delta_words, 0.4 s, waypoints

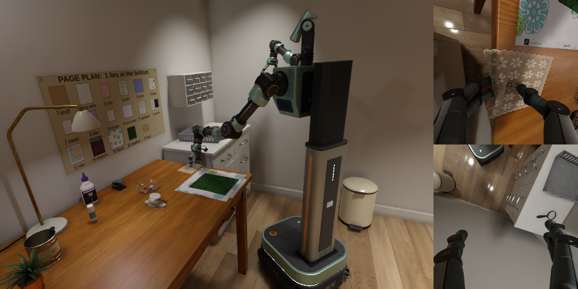R 428 123 1957, -16 99 4, -99 -16 2, 126, tips 0 -75 146, 12 74 147, -12 74 147. L -199 634 1420, -24 90 -36, -39 -43 -81, 40, tips 0 28 146, 12 -29 147, -12 -29 147. Base. Camera 640, -2 33 94, 100 6 0

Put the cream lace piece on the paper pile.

R right 0 L right 1 up 15 away 3 tipaway 1 tipright 1 close 13t500495499i500507499m500507499 B500500500
